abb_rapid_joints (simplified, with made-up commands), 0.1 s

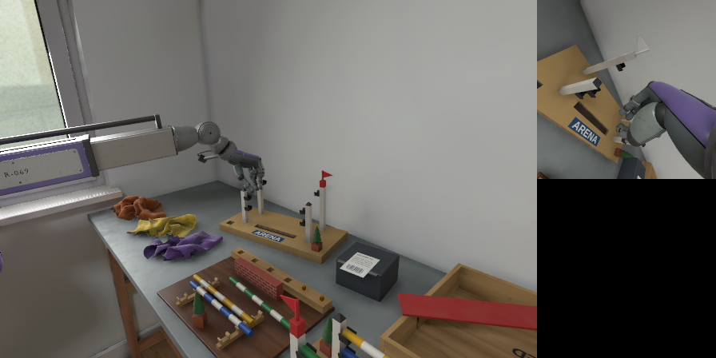R joints 26 94 182 -9 -50 -29, 744 -381 179, -5 -47 -88, 100 -7 -2, 14, tips 15 33 122, 23 62 123, 6 62 123, -9 31 78, -18 32 70. Torso joints 625. Base. Camera -5 -992 512, 77 57 -30, 58 -81 -4
MoveAbsJ [26.3,93.6,181.6,-9.2,-50.4,-29.0], v10, fine, tool0;
g_MoveTo 14.0;
Set_thumb [14.8,33.2,122.0];
Set_index [23.5,62.2,122.7];
Set_middle [5.9,62.2,123.4];
Set_ring [-8.8,31.2,78.3];
Set_little [-18.3,32.3,70.2];
Set_torso [624.5];
Set_base [0.0,0.0,0.0];

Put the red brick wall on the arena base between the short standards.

MoveAbsJ [26.4,94.4,182.0,-9.1,-51.1,-29.2], v150, fine, tool0;
g_MoveTo 14.2;
Set_thumb [15.2,33.2,122.1];
Set_index [23.5,62.6,122.7];
Set_ring [-8.8,31.0,77.8];
Set_little [-18.0,32.3,70.6];
Set_torso [606.1];
Set_base [0.0,0.1,0.0];
